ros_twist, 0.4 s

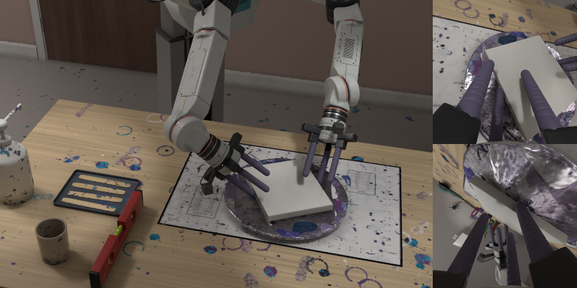R 798 -323 77, 47 63 -62, -37 -49 -79, 59. L 849 -174 75, 46 -61 -65, -50 -78 38, 58. Camera 1768 -1075 1063, -69 44 -58, 53 85 2

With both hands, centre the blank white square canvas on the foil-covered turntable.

right_twist: {linear: {x: 0.003, y: 0.002, z: -0.016}, angular: {x: -0.01, y: 0.01, z: 0.00}}
right_gripper: {position: 0.058}
left_twist: {linear: {x: 0.002, y: 0.002, z: -0.015}, angular: {x: 0.00, y: 0.00, z: 0.00}}
left_gripper: {position: 0.058}
